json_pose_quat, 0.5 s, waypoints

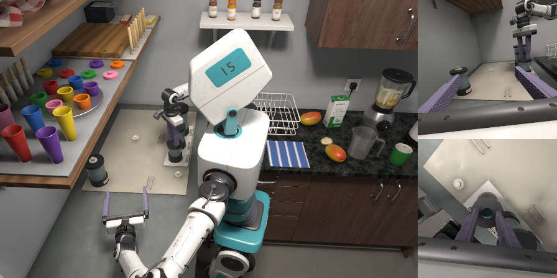R 388 -232 141, -1 0 -100, 81 -59 -1, 40. L 421 172 187, 47 -88 0, -88 -47 0, 128. Base. Camera -104 815 1105, 22 -74 -64, -96 -29 1
{"right": {"position": [0.388, -0.232, 0.141], "rotation": [0.001, -0.892, -0.453, 0.005], "gripper": 0.040}, "left": {"position": [0.421, 0.172, 0.187], "rotation": [0.363, 0.605, -0.365, 0.607], "gripper": 0.128}, "base": [0.000, 0.000, 0.000]}

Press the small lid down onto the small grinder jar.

{"right": {"position": [0.389, -0.230, 0.141], "rotation": [-0.002, -0.892, -0.453, -0.001]}, "left": {"position": [0.422, 0.172, 0.188]}, "base": [0.000, 0.000, -0.001]}
